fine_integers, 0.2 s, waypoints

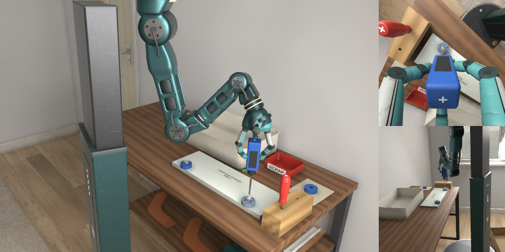R 360 -226 1003, 0 -2 -100, -39 92 -2, 40, tips 0 -27 152, 28 16 151, -22 13 151. Base. Camera -271 -1046 1548, 39 83 -41, 90 -43 1
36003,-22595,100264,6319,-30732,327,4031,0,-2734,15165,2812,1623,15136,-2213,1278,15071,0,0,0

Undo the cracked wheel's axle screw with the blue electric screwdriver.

39306,-24789,102643,3642,-31272,201,2532,0,279,13648,-809,-489,12993,949,-601,12906,2,0,0
